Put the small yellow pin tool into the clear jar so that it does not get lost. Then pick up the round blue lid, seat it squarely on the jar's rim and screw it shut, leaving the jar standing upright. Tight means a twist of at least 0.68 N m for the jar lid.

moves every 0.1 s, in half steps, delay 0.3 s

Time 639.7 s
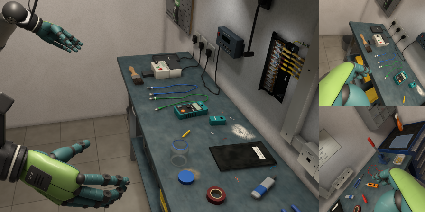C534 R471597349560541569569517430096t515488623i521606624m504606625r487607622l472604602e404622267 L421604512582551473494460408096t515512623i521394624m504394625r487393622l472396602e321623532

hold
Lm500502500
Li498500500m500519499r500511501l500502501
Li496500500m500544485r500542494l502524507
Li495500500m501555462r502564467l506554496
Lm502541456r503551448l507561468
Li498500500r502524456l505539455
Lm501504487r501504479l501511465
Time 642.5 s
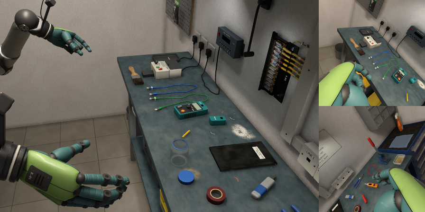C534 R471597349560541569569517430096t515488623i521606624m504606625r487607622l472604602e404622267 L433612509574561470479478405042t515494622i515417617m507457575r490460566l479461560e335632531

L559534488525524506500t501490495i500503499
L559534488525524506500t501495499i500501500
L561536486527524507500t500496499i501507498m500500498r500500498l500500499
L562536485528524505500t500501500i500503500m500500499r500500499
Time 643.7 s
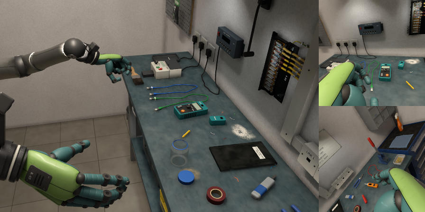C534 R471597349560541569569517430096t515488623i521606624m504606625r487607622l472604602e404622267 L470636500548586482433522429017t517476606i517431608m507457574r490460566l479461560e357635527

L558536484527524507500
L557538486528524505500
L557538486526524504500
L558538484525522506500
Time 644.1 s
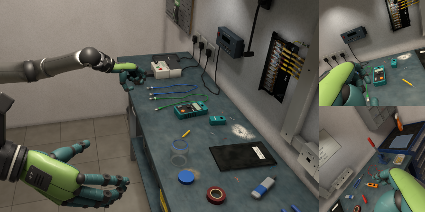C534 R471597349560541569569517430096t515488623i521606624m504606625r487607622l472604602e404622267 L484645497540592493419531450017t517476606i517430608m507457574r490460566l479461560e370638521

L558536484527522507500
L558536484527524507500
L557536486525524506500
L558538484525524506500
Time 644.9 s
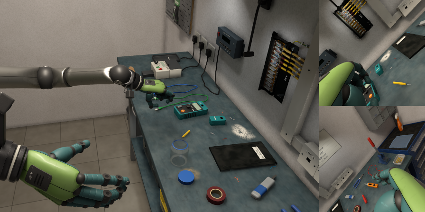C534 R471597349560541569569517430096t515488623i521606624m504606625r487607622l472604602e404622267 L508661492532593516406533494017t517476606i517430608m507457574r490460566l479461560e388639510

L551540486527522507500
L546540489527522507500
L539544491525524506500
L534544494525524506500
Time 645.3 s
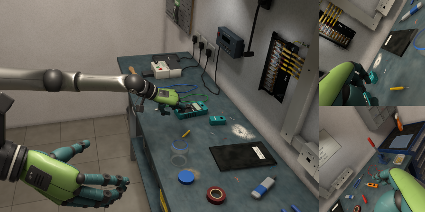C534 R471597349560541569569517430096t515488623i521606624m504606625r487607622l472604602e404622267 L520669489531590530405527517017t517476606i517430608m507457574r490460566l479461560e398637501

L528546497527524507500
L521546499528524505500
L514548503526524504500
L509542506523520506500
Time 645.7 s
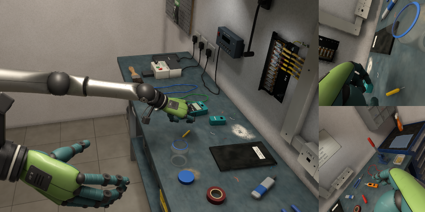C534 R471597349560541569569517430096t515488623i521606624m504606625r487607622l472604602e404622267 L529680488533584543410515540017t517476606i517430608m507457574r490460566l479461560e408634488

L503524503514512503500
hold
hold
hold
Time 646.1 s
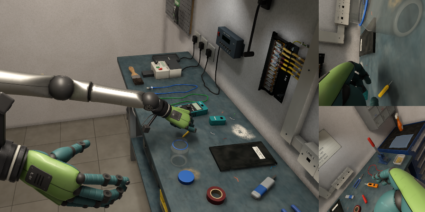C534 R471597349560541569569517430096t515488623i521606624m504606625r487607622l472604602e404622267 L531687489537578551416504554017t517476606i517430608m507457574r490460566l479461560e411634482

L500502500t500497500i500504500
L500506500502500500500t500498499i500502499r500500499l500500499
L500510500501500502500t500496499i501504499m500500498r500500497l500500497
L500510498t500498500i500501500m500500501r500499500l501500500
L500510498t499499500i500502500m499500500r500499500l501500500
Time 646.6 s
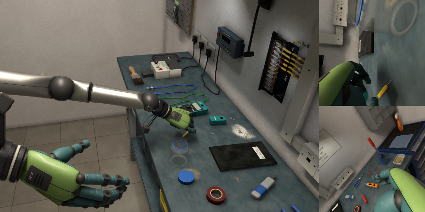C534 R471597349560541569569517430096t515488623i521606624m504606625r487607622l472604602e404622267 L531688489537578551416504555017t517475607i517431608m507457574r490460566l479461560e412634482

L500512498t500500501i500501501m500500501r500500502l500500501
L500512498501502502500t500501500i500502500r500500501
L500512498t500499500i500501500
L502510500t500499500
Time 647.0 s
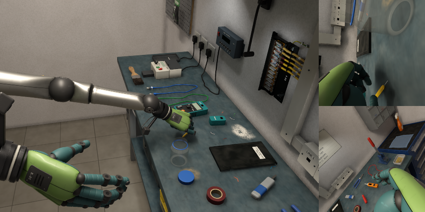C534 R471597349560541569569517430096t515488623i521606624m504606625r487607622l472604602e404622267 L531690489536578551416503555012t517472606i517434607m506457574r490460566l479461559e412635479

L500512502
L500510500
L500512500
L500512500
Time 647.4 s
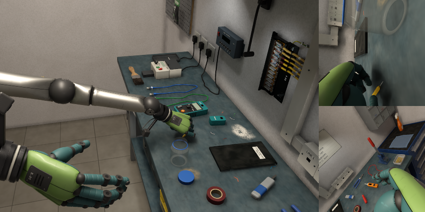C534 R471597349560541569569517430096t515488623i521606624m504606625r487607622l472604602e404622267 L531693489536578552417502555011t517472606i518435608m507457574r490460566l478461559e413634477

L500512500
L500512500
L500500500
Lt501500501i500499501
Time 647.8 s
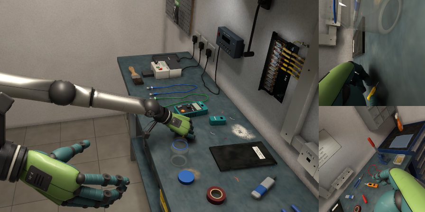C534 R471597349560541569569517430096t515488623i521606624m504606625r487607622l472604602e404622267 L531695489536578552417502555011t517471606i518435608m507457574r490460566l478461559e414635475

hold
hold
hold
hold
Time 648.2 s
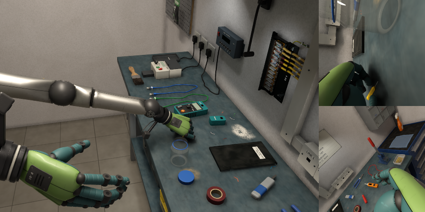C534 R471597349560541569569517430096t515488623i521606624m504606625r487607622l472604602e404622267 L532695489536578552417502555010t517471606i518435608m507457574r490460566l478461559e414635474

Lt501496500i500504500
Lt501495500i501505500
Li501505500
Li500505500
Li500505500
L500502500t500499500i500505500
